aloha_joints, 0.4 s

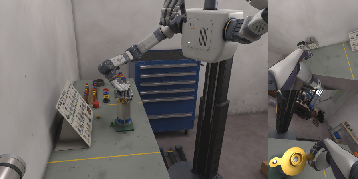R joints 38 39 -44 81 89 -90 -90, 489 -217 1008, 1 1 -100, -43 90 0, 22, tips 15 28 125, 24 66 126, 6 64 126, -10 40 66, -21 39 60. L joints 117 45 -76 101 85 -98 55, 532 192 1496, 0 0 -100, -100 0 0, 96, tips 15 12 123, 21 -106 124, 4 -106 125, -13 -107 122, -28 -104 102. Torso joints 915. Base. Camera 1175 795 1589, -56 -74 -39, -80 61 -1
[2.045, 0.790, -1.324, 1.764, 1.475, -1.716, 0.954, 1.00, 0.015, 0.012, 0.123, 0.021, -0.106, 0.124, 0.004, -0.106, 0.125, -0.013, -0.107, 0.122, -0.028, -0.104, 0.102, 0.668, 0.687, -0.761, 1.418, 1.558, -1.572, -1.572, 0.23, 0.015, 0.028, 0.125, 0.024, 0.066, 0.126, 0.006, 0.064, 0.126, -0.010, 0.040, 0.066, -0.021, 0.039, 0.060, 0.915, 0.000, 0.000, 0.000]

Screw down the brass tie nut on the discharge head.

[2.045, 0.791, -1.323, 1.766, 1.476, -1.716, 0.955, 1.00, 0.015, 0.012, 0.123, 0.021, -0.106, 0.124, 0.004, -0.106, 0.125, -0.013, -0.107, 0.122, -0.028, -0.104, 0.102, 0.518, 0.774, -0.661, 1.593, 1.485, -1.312, -1.149, 0.05, 0.016, 0.040, 0.122, 0.023, 0.061, 0.125, 0.006, 0.059, 0.124, -0.010, 0.040, 0.063, -0.020, 0.039, 0.057, 0.915, 0.000, 0.000, 0.000]
